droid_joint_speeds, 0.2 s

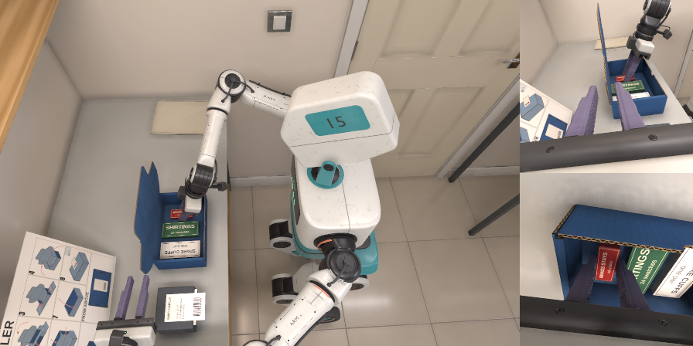R joints 111 17 -111 101 -95 69 -97, 514 -34 863, 37 2 -93, -3 100 1, 33. L joints 98 47 -95 44 -17 93 -86, 580 249 1043, 3 -94 -35, -100 -4 1, 30. Torso joints 258. Base. Camera 278 501 2005, -3 -52 -86, -100 3 1

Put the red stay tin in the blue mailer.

[0.00, 0.00, 0.00, 0.00, 0.00, 0.00, 0.00, 0.66, 0.00, 0.00, 0.00, 0.00, 0.00, 0.00, 0.00, 0.77, 0.000, 0.000, 0.000, 0.00]
